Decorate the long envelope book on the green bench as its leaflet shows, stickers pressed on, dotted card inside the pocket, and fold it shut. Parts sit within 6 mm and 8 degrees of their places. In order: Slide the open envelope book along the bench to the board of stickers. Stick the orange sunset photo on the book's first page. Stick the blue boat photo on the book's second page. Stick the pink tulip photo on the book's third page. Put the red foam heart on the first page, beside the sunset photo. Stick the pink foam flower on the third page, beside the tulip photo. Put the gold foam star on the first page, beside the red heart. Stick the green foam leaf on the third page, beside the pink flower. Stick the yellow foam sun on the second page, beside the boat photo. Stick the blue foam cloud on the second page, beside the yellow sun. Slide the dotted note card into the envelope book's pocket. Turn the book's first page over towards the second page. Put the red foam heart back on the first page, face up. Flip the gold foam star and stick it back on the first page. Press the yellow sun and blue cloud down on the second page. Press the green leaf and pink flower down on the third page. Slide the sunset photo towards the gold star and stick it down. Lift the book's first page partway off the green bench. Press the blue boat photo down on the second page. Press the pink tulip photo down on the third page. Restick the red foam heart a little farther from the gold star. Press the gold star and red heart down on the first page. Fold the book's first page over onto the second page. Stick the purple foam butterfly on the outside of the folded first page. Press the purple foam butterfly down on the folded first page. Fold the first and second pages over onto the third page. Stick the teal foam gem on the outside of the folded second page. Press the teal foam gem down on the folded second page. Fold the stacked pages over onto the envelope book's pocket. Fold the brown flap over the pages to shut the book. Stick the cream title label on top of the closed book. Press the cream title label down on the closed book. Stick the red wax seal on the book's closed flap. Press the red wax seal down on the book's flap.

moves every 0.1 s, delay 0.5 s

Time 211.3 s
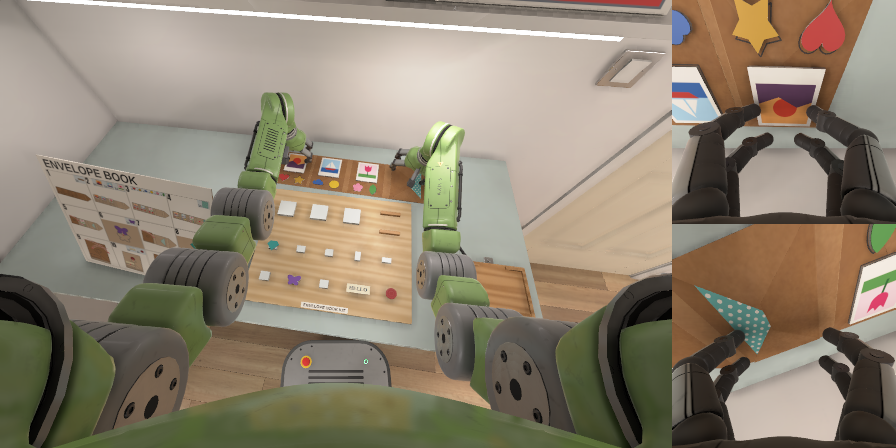C560 R560661393498589545411478540087t519449646i518551646m482551646r482449647e553625291 L466663412506594534401500517051t518532647i518466647m482480644r482521645e455603314 E500560

hold
L500505498t500492498i500510498m500498500r500501500
L500504498t500497499i500505499m500492501r500507501
Rt500499500 L500502498t500502500i500499500m500486502r500514502
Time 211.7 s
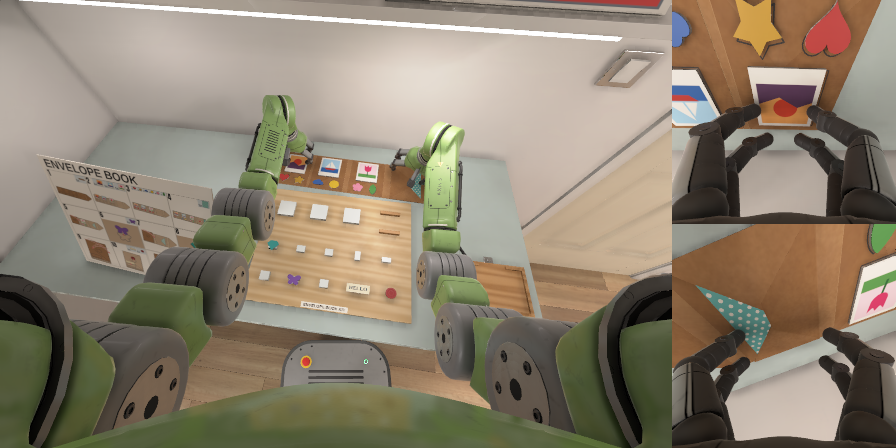C560 R559661393498589545411478540087t519449647i518551646m482551646r482449647e553625291 L466664413506594534401500517051t518533647i518466647m482480644r482521645e455603314 E500560

L500501498t500504500i500497500m500485502r500515502
L500499498t500504500i500496500
L499496498t500505500r500505500
L496492499501498499500t500502500i500497500
L492489498501494499500i500499500
L491492497501489498500t500499500
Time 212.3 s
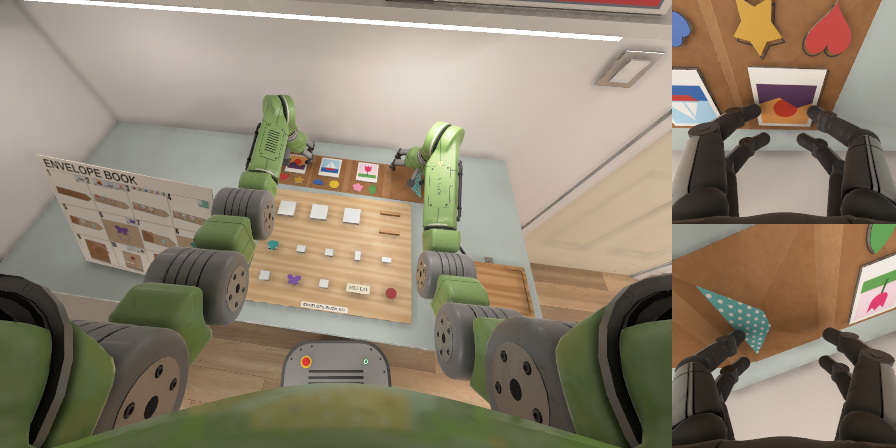C560 R559661393498590545411478540087t518449647i518551646m482551646r482449647e553625291 L466664412506594534401500517051t518533647i518466646m482471646r482529646e456603314 E500560

Rt501500499 L491495498501484496500
L490498498501482495500
L489498497501482496500
L488499496501482496500
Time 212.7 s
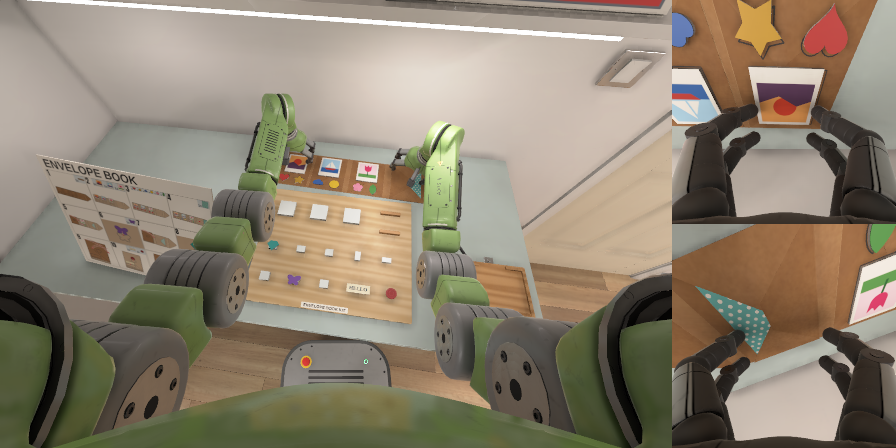C560 R559661393498590544411478541087t518449647i518551646m482551646r482449647e553625291 L465662412506594534401500515059t518538647i518463646m482463647r482537647e455604313 E500560

L487498497501482496500
Rt500500501 L487499497501483496500
L488498497501483496500
L488499497501482496500
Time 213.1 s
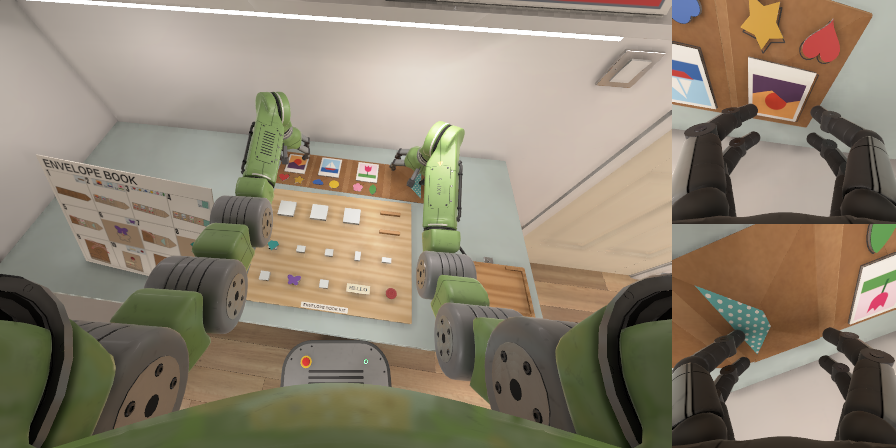C560 R559661393498589545411478540087t519449646i518551646m482551646r482449647e553625291 L461660411503593537400505495059t518537647i518463646m482463647r482537647e454606311 E500560

L488499497501483496500
L490499498501485497500
L492499499501489498500
L496499499500494499500
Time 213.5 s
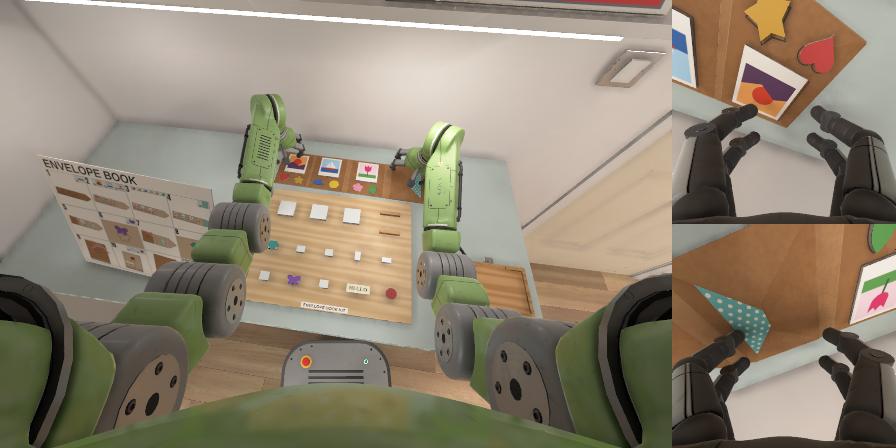C560 R560661393498589545411478540087t519449646i518551646m482551646r482449647e553625291 L456660410499592538405511470059t518537647i518463646m482463647r482537647e453608309 E500560

L499500499500498499500
hold
hold
L500501499t500497500i500503500m500503500r500497500
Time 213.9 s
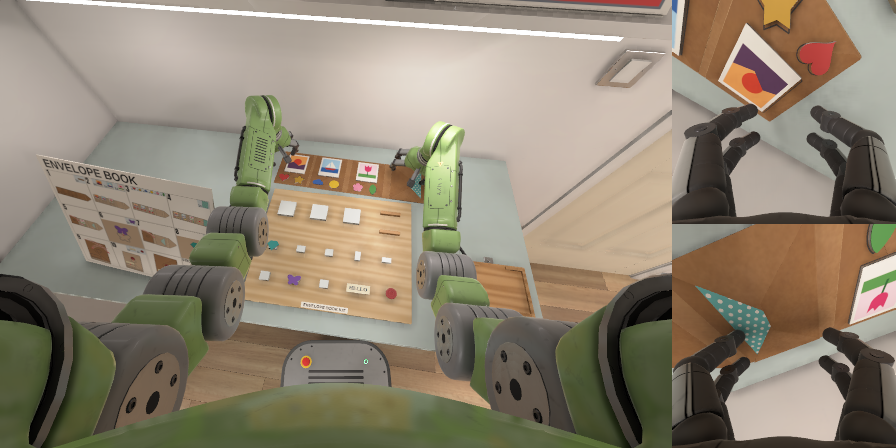C560 R560661393498589545411478540087t518449646i518551646m482551646r482449647e553625291 L451659410495592539416517448059t518537647i518463646m482463647r482537647e452610308 E500560

L500502499t500495500i500505500m500505500r500495500
L500504499t500495500r500495500
L500504499t500495500i500505500m500505500r500495500
L500504499t500495500i500505500m500505500r500495500
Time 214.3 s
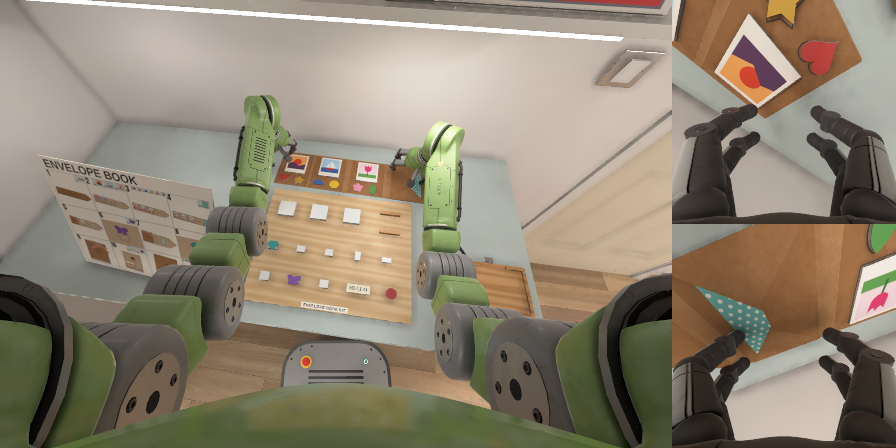C560 R560661393498589545411478540087t518449646i518551646m482551646r482449647e553625291 L450659409494592538420519443059t518537647i518463646m482463647r482537647e451610308 E500560

Rt500499501 L500504499i500505500
L500504500t500496499i500505499m500506499r500494499
L500504500t500499500i500502500m500501500r500499500
L501503499
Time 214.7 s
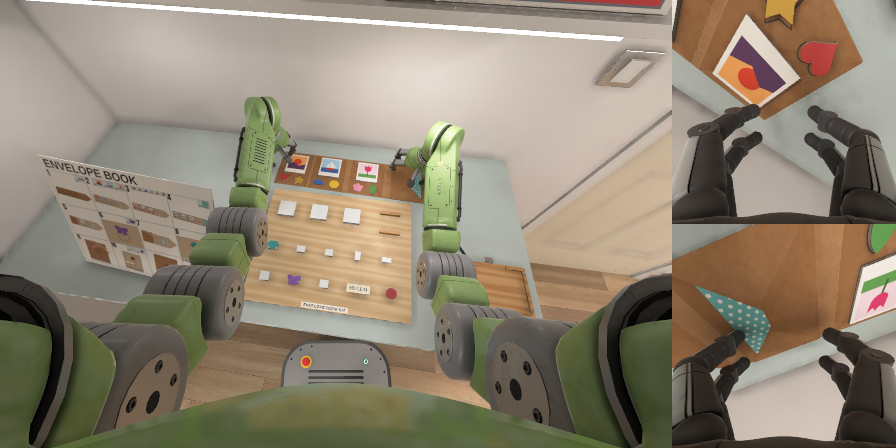C560 R560661393498589545411478540087t518449646i518551646m482551646r482449647e553625291 L450661409494592538420518443050t518532647i518467646m482467647r482532647e451610308 E500560

hold
hold
Rt501500500
Lt501501500
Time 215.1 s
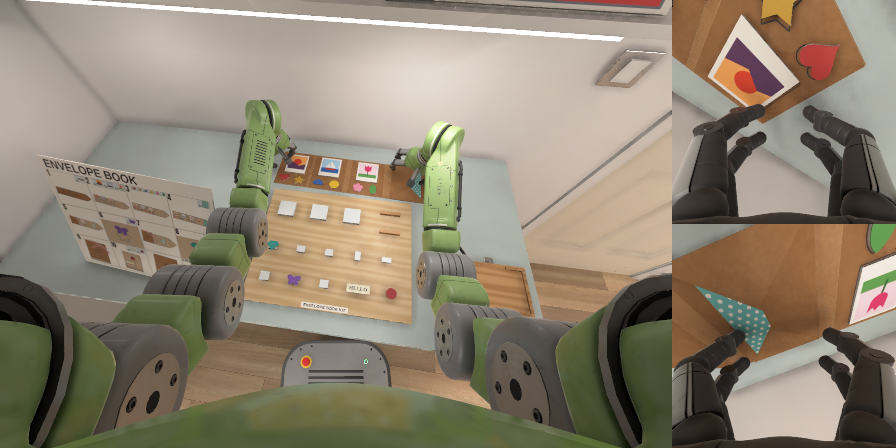C560 R560661393498589545411478540087t518449647i518551646m482551646r482449647e553625291 L450663410494592538420518443039t518527646i518472646m482473646r482527646e451610308 E500560

L502500499
L505500498
L506501498
L506501498501501500500t500501500
hold
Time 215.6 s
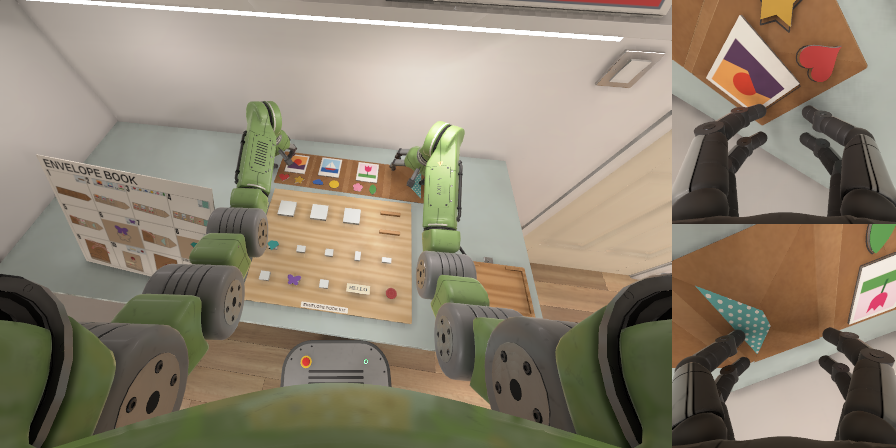C560 R560661393498589545411478540087t518449647i518551646m482551646r482449647e553625291 L450663410494592538420518443039t518527647i518472646m482472647r482528647e451610308 E500560

L502500499500500500500
L501496499
L502490499
L503480499
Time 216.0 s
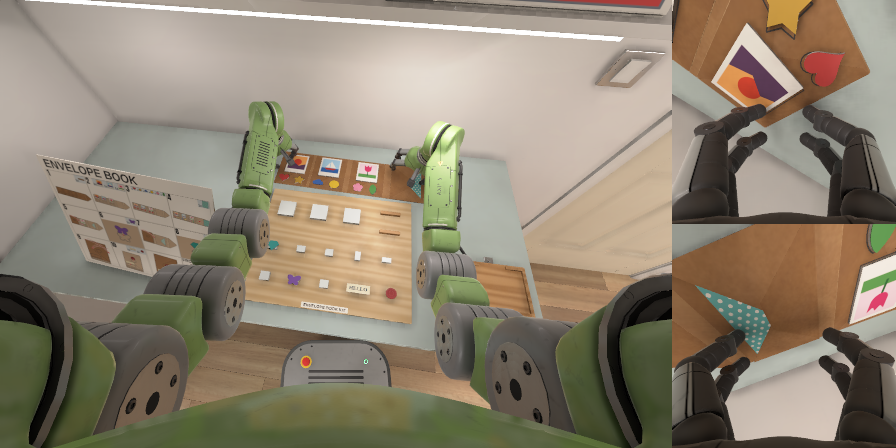C560 R560661393498589545411478540087t519449647i518551646m482551646r482449647e553625291 L452663409494592539419518444040t519528646i518472646m482472647r482528647e452611308 E500560

L506473498t500498500
L510469497
Rt500500499 L514469497
L518471497t501496500
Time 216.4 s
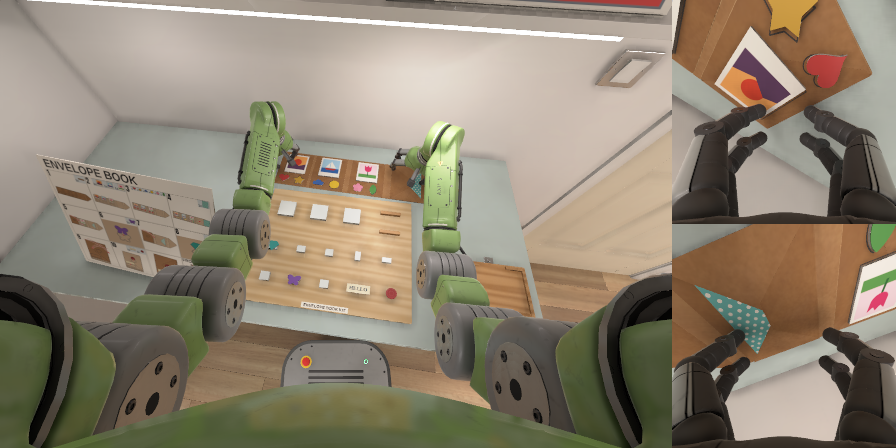C560 R560661393498589545411478540087t519449647i518551646m482551646r482449647e553625291 L452662409494592539419518444041t518530647i518472646m482472647r482528647e452611308 E500560

L521474496
L523478495
Rt500501501 L521483495t501495499
L514491497
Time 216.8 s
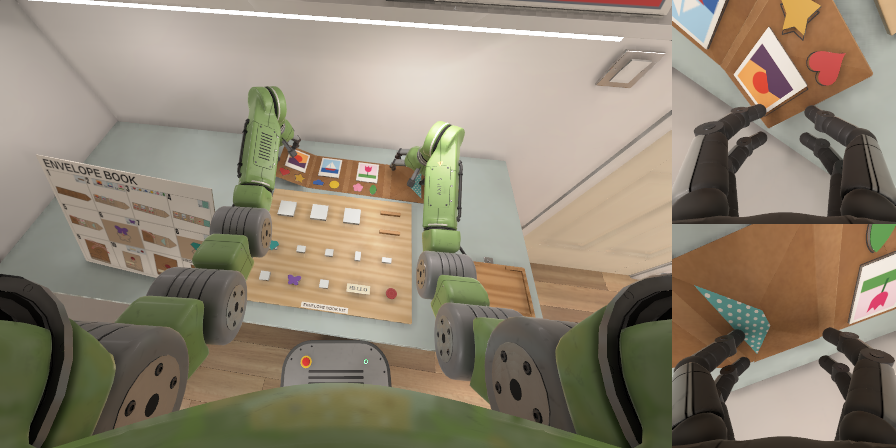C560 R560661393498589545411478540087t519448647i518551646m482551646r482449647e553625291 L456649408494592539419519444042t518530647i518472646m482472647r482528647e454608308 E500560

Rt500502501
hold
hold
L493508501
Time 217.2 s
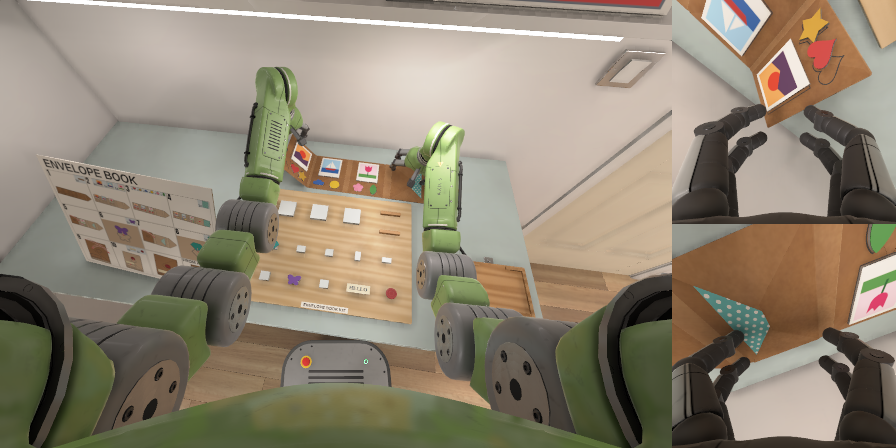C560 R560662393498589545411478540088t518448646i518551646m482551646r482449647e553625291 L464639407494592539419518444041t518529647i518472646m482472647r482528647e458605309 E500560

L485515502
Rt501501501 L481519503t500499500
L481522502
L484524502t500499500
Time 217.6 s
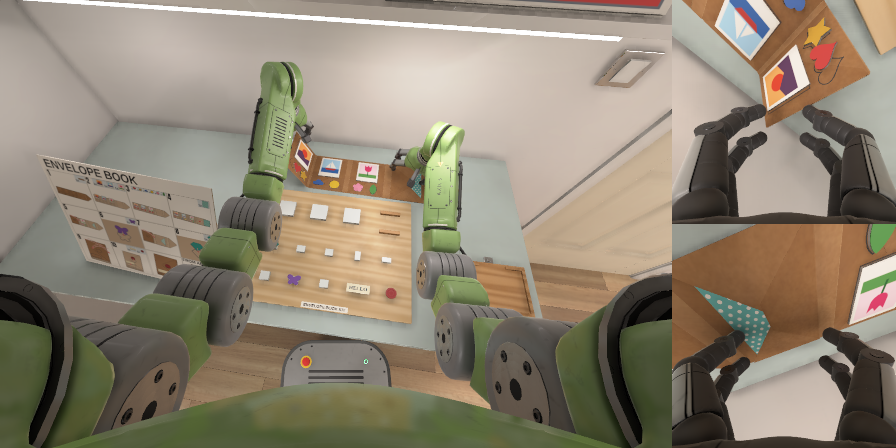C560 R560661393498589545411478540087t518449646i518551646m482551646r482449647e553625291 L466638407494592539419518444040t519528647i518472646m482472647r482528647e459605310 E500560

L486526501
L490526501t500499499
Rt501502500 L492526500
L494522500
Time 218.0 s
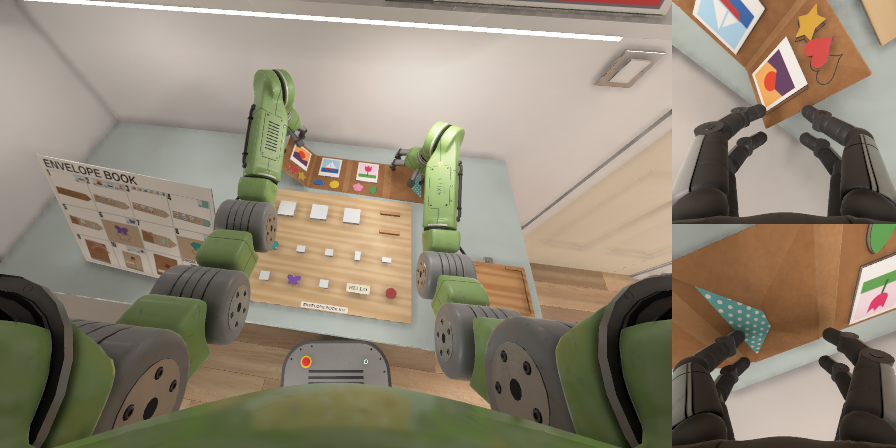C560 R560661393498589545411478540087t518449647i518551646m482551646r482449647e553625291 L460644408494592539419518444039t519527647i518472646m482472647r482528647e456606310 E500560

L497517500
L499512500
L500509499
Rt500502500 L499506499
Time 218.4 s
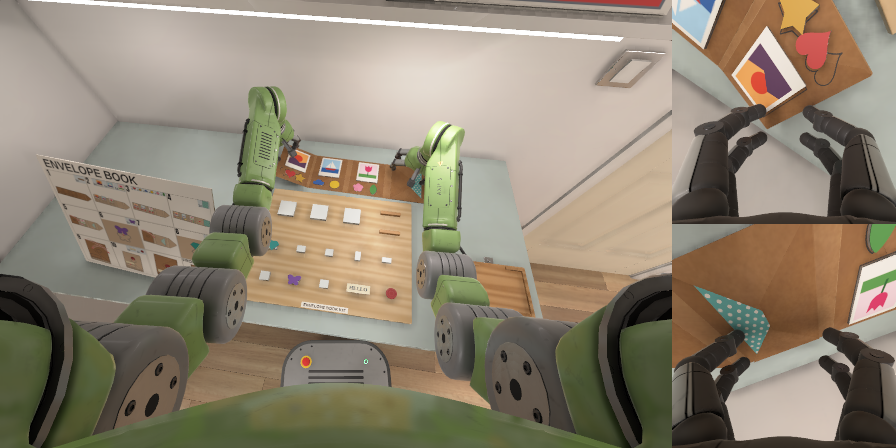C560 R560661393498589545411478540087t518448647i518551646m482551646r482449647e553625291 L454655409494592539419518444040t518528647i518472646m482472647r482528647e454609308 E500560

L497504499
L494502500t501498500
L493499500t500500501
L495492500
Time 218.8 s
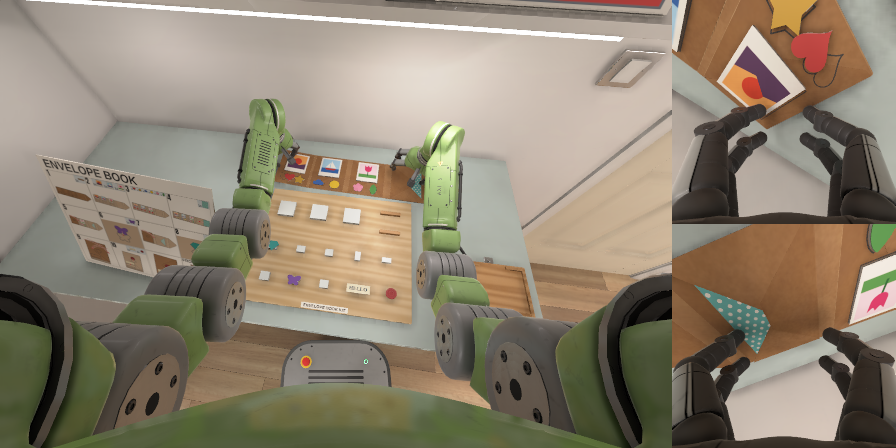C560 R560661393498589545411478540087t519449647i518551646m482551646r482449647e553625291 L453662409494592539419518444040t518528646i518472646m482472647r482528647e452611308 E500560

L498486500t500502500
L499489500t500501500
hold
hold
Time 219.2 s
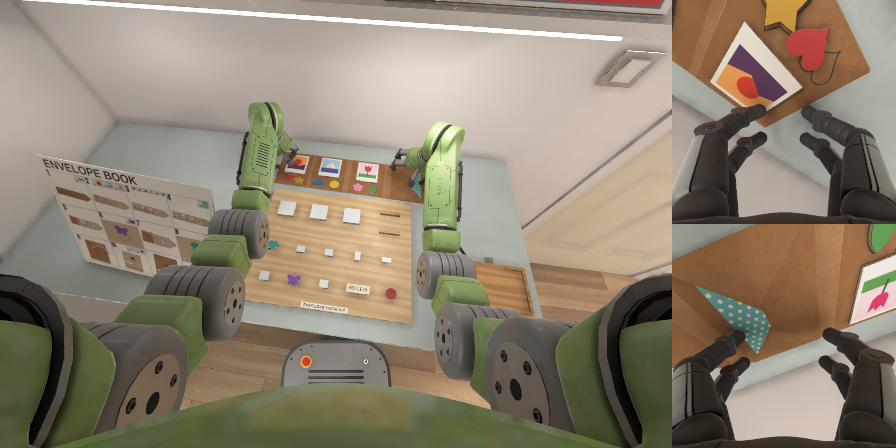C560 R560661393498589545411478540087t518449646i518551646m482551646r482449647e553625291 L450663409494592539419518444038t519526646i518472646m482472647r482528647e451611308 E500560

L500499499
L501499498t500497500i500502500m500503500r500498500
R499500499t500502501 L504500493498502502500t500497499i500505499m500505499r500495499
R498498499 L507501487496504504500t500498500i500502500m500502500r500498500
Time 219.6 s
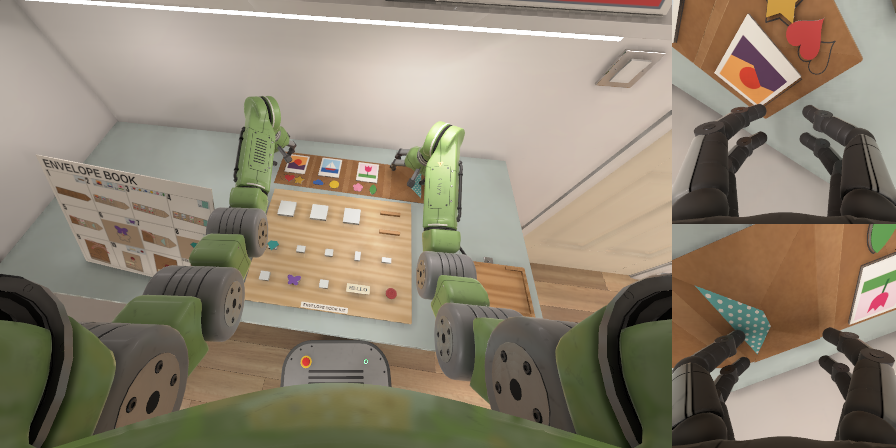C560 R560661393498589545411478540087t518449646i518551646m482551646r482449647e553625291 L450660409494592539419518444040t519528647i518472646m482472647r482528647e451610308 E500560

R490495501500498500500 L510501483495506505500t500497499i500504499m500504499r500496499
R479494503499496498500t501500500 L512501480494506505500t500500501i500499500m500499500r500501500
R465494505498494496500t500499500 L512501479494506505500
R455497506497493495500 L511501480494506505500
R449498508496493494500t500499499 L509503483495505504500i500499501
R448499509496493494500 L506504489496504503500
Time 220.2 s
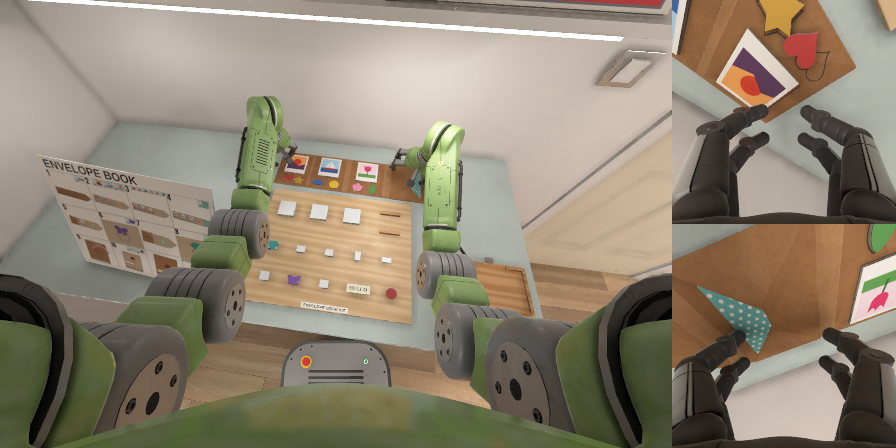C560 R559661393498590544411478540086t518450647i518551646m482551646r482449647e553625290 L451660407492593537417515446034t519525646i518475646m482475646r482525646e452611307 E500560

R448499508496492495500 L503507494
R449499508496492495500 L501507497
R451499508496492495500 L500505498
R455500507497493495500
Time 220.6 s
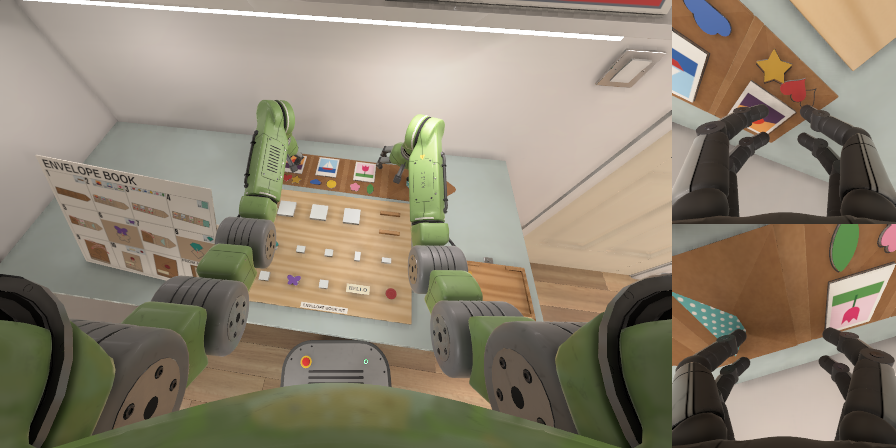C560 R543660396499591541407485533086t519450647i518551646m482551646r482449647e545621296 L457660398488595529411503454035t519525647i518475646m482475646r482525646e456614303 E500560

R468505504498495497500
R482511501499497499500
R493512499
R499510499500500500500
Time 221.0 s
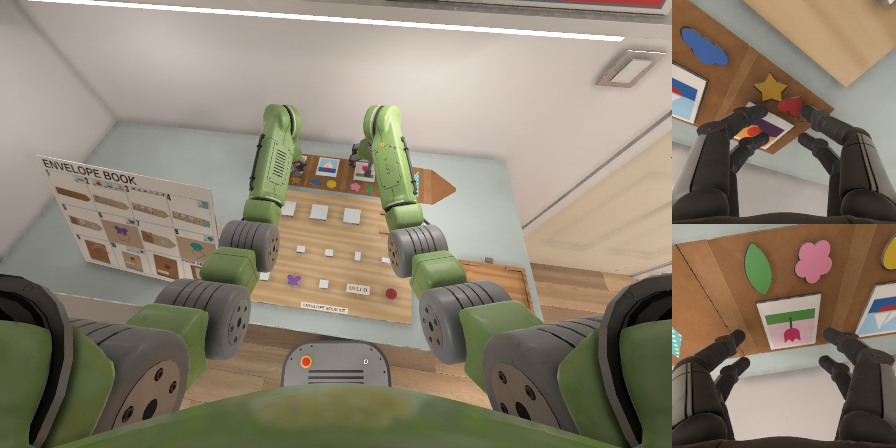C560 R524660399502593535403493524086t519449646i518551646m482551646r482449647e537615301 L458663395487595527410500456035t519525647i518474647m482475646r482525646e457614302 E500560

R502511498
R502513498
R502514498t500500501i500500501
hold
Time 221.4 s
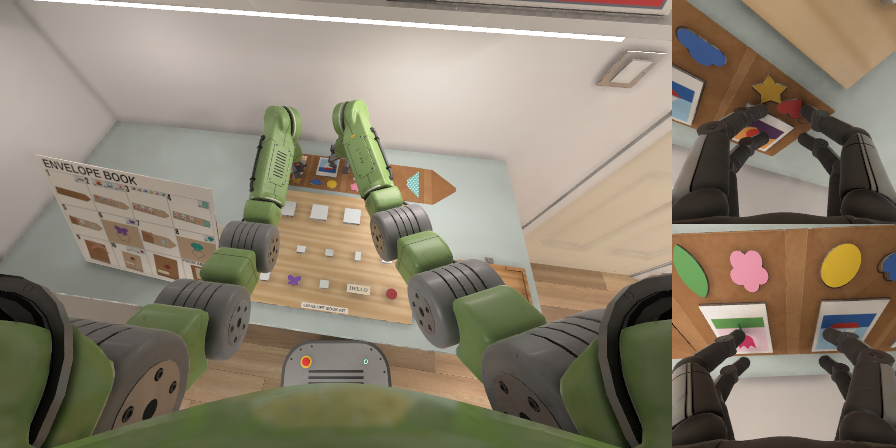C560 R510663401505595532401499517086t519449646i518551646m482551646r482449647e529608307 L458664395487595527410500456035t519525647i518474647m482475646r482525646e457615302 E500560

hold
hold
Ri500502502
hold
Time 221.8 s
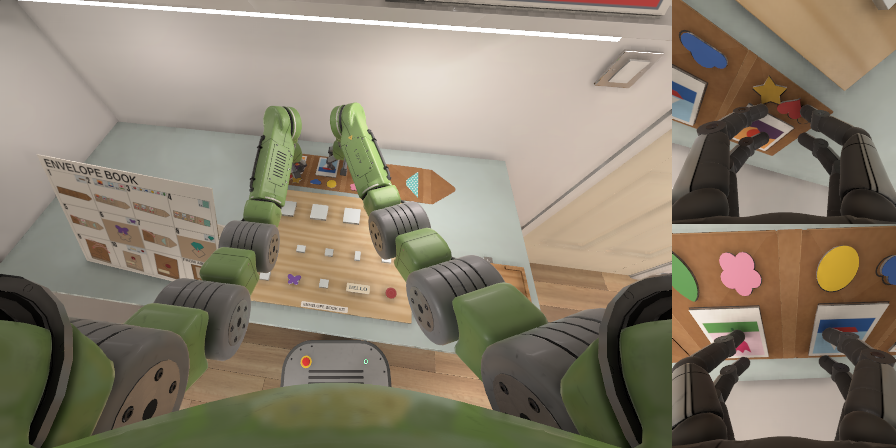C560 R509664403505594533401499517086t519448646i518550646m482551646r482449647e528607309 L458664396487595527410500456035t519525647i518474647m482475646r482525646e457614304 E500560

Rt499502501
Ri500503501
Ri500503501
Rt500502501
Ri500503501
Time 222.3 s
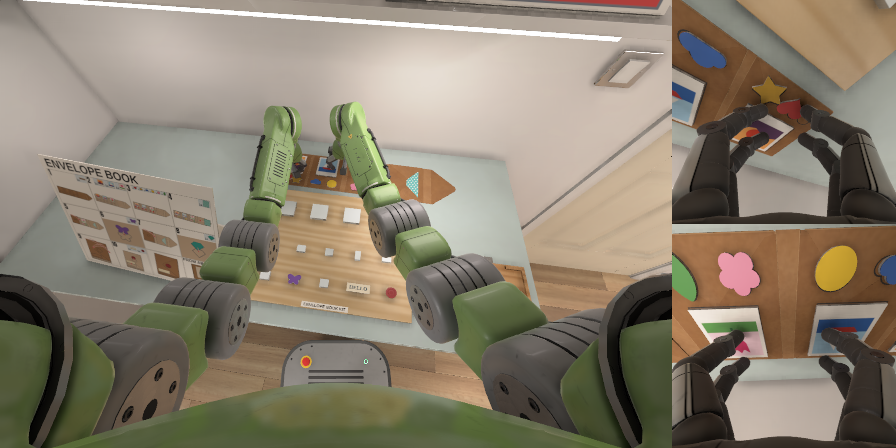C560 R509664403505595532401499517086t519448646i518550646m482551646r482449647e528607309 L458664396487595527410500456035t519525647i518474647m482475646r482525646e457614304 E500560

L500501502
hold
Rt500502501i500504501
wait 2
R503511498
